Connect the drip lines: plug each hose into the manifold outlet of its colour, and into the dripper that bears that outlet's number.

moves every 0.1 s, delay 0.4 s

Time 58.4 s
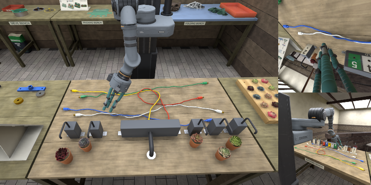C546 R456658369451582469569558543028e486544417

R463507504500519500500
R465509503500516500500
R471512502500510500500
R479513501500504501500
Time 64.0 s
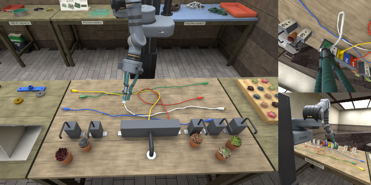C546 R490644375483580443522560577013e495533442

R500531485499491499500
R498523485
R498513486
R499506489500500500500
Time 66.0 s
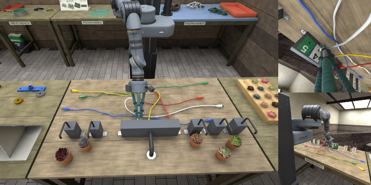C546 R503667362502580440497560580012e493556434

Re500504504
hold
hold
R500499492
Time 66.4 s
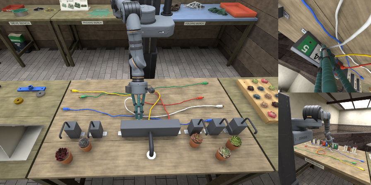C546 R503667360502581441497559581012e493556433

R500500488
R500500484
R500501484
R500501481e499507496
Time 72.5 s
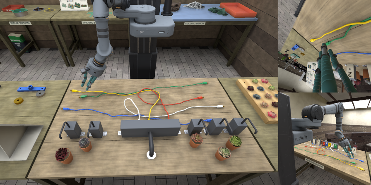C546 R414659415444583497583556504028e458542436

R489511503
R494507500500500500500
hold
hold
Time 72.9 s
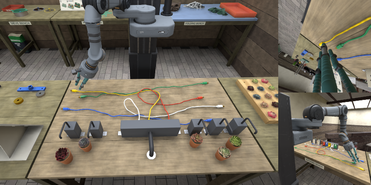C546 R403664420443582504582557494028e450548435

hold
hold
R495506501
R490512502
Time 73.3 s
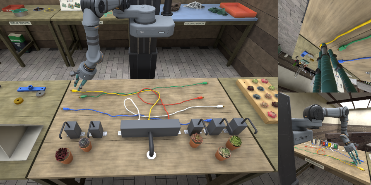C546 R401666420443582505582557494028e449550435

R488516502
R488516501500499500500
R491513500
R494508501
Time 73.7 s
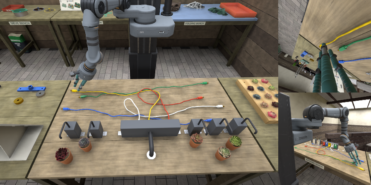C546 R399669421443582505582557494028e447552435

R498504500
R499501500
hold
hold
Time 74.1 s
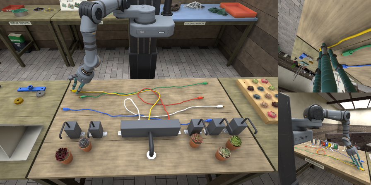C546 R395674421443582504582557495028e444558436

R500501500500500500472
R500502500
R500503500
hold
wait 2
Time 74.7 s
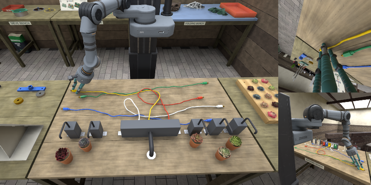C546 R395675421443582504582557495028e444558436

R500502500
hold
hold
hold
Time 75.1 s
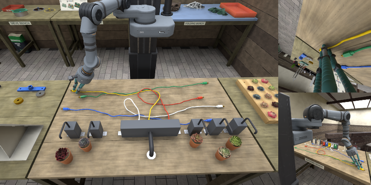C546 R394675421442582504581558495016e444559436

hold
hold
hold
R501498500
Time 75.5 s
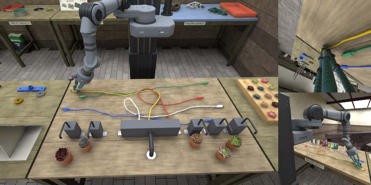C546 R394675421442582504581558494014e444559436

R501493500
R500487500
R500485500
R500488500
R500492500
hold
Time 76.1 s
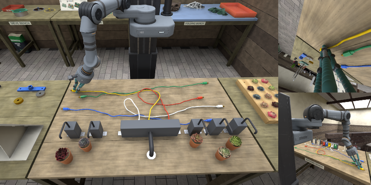C546 R395673421443582504582557495013e444556436

R500499500
hold
hold
hold
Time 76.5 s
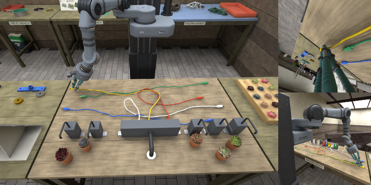C546 R395668421443582504582557495013e444552436

Re499498497
Re497497491
Re496496488
Re496496487
Re496497487
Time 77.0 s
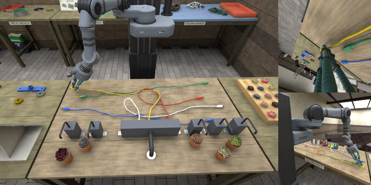C546 R395668421443582504582557495013e444552436

hold
Re497499490
hold
Re496499488
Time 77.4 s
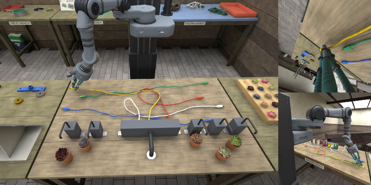C546 R395668421443582504582557495013e443550431

Re495498487
hold
R500500500
Re497500492
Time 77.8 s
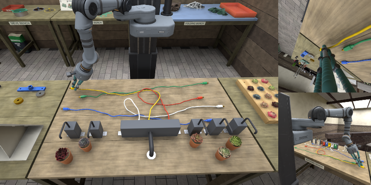C546 R395668421443582504582557495013e441549427

hold
Re498499493
hold
hold
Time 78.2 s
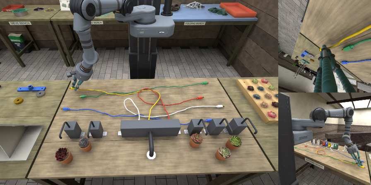C546 R394668421443582504582557495013e440549424

hold
hold
hold
Re506500500
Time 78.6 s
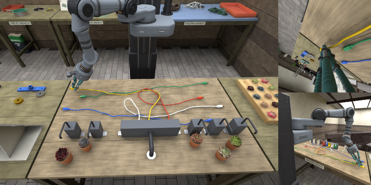C546 R395668421443582504582557495013e440549422

hold
hold
Re511499505
Re514503507
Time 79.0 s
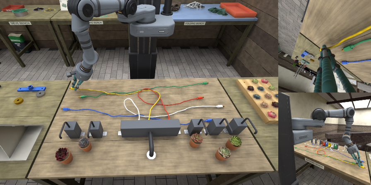C546 R394669421443582504582557495013e439549422

Re513502507
R500498501e510501505
R500491501e509494504
R500483500e505484502
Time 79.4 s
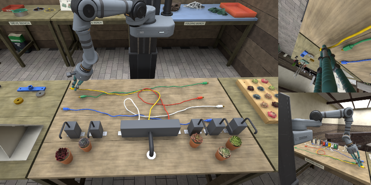C546 R395668421443582504582557495013e444549424

R502476501501501499500
R503470499502501498500
R505466495503498496500
R508466492504494495500
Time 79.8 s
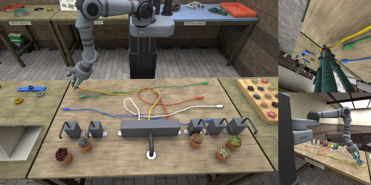C546 R395664421443582504582557495013e447546426

R510471489505490494500
R511478486505486493500
R513485482505484493500
R514490480503483493500
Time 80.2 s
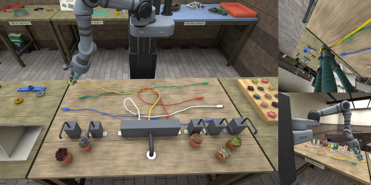C546 R397650419446584505584554500013e451532427

R516495479501483493500
R515498480499483493500
R514501480497482493500
R513502481496482493500
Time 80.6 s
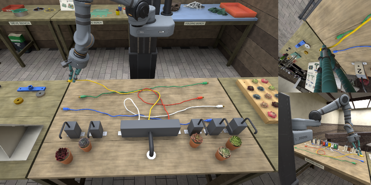C546 R403643412454589500586545523013e454523427

R513503482495483494500
R512503483495484494500
R514503485495483494500
R513502485494483495500
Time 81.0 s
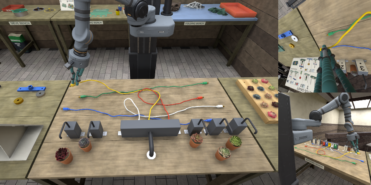C546 R410643404465593487581537545013e454521429

R512502486493483495500
R513503485493483495500
R513504484492483496500
R515504484492483497500
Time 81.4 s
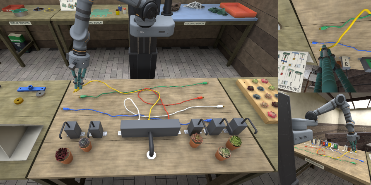C546 R416644397479594473571534562013e461527434

R517504484493483498500
R518504484493483499500e502519502
R519505483494483501500
R521506483494483504500
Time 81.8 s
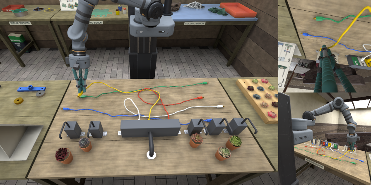C546 R422646390494591460555537575013e461533437

R522506484494485506500
R522506485494486508500
R522508485495487510500
R522510485495488510500
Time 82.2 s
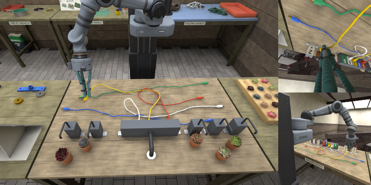C546 R431648383504587451534545583013e463540437

R520513483495489509500
R517518481496490508500
R511525479497495506500
R506529478497499504500e516546497
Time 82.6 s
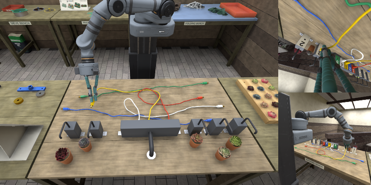C546 R441652377504583445510555583013e477553441

R502526479e511543495
R501519482e504530491
R499510486e502516492
R499504490e502510495
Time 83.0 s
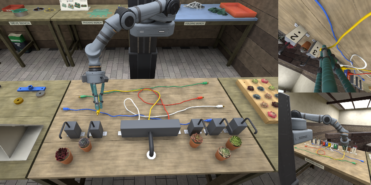C546 R447662369503580441497559580013e486571442

R499500495e503506499
R500500498e502504500
Re502503501
hold
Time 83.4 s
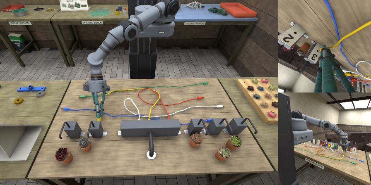C546 R447667362502580440497560580013e487581439

hold
hold
hold
R499498498e501503500
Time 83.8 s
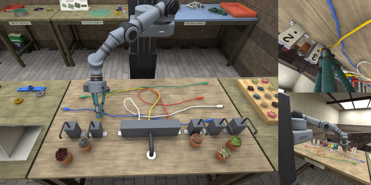C546 R447667362502580440497560580013e488582439

R499497496e501504499
R500498495501500500500e502502497
R500499495e502503497
R500500495
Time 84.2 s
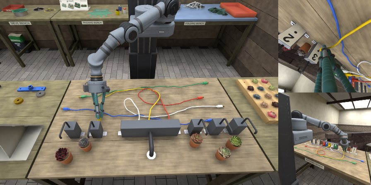C546 R447667361502580440497560580013e488583439

R501502495
R500499494
R500499494
R500499495
